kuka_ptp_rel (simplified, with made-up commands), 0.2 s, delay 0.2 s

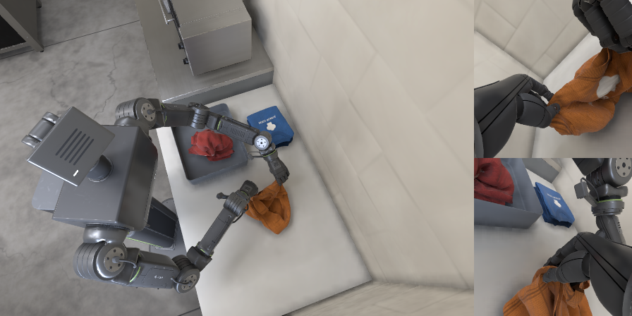R joints 25 10 -57 94 31 -60 -8, 418 102 101, 2 4 -100, 43 90 4, 2, tips 11 32 106, 18 45 106, 5 48 106, -10 47 101, -23 40 92. L joints 23 33 -33 78 84 -43 -64, 557 158 100, 25 -23 -94, -46 83 -32, 0, tips 18 -47 98, 18 -57 106, 3 -40 102, -11 -44 102, -23 -46 92. Torso joints 864. Base. Camera 450 -215 1208, -7 39 -92, 100 6 -5

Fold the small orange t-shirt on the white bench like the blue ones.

R: PTP_REL {A1 0.46, A2 -4.13, A3 -1.76, A4 -6.32, A5 -1.66, A6 0.59, A7 0.15}
R: GRIP(0.0)
L: PTP_REL {A1 -0.79, A2 -0.59, A3 2.20, A4 -4.99, A5 4.46, A6 -2.49, A7 -6.73}
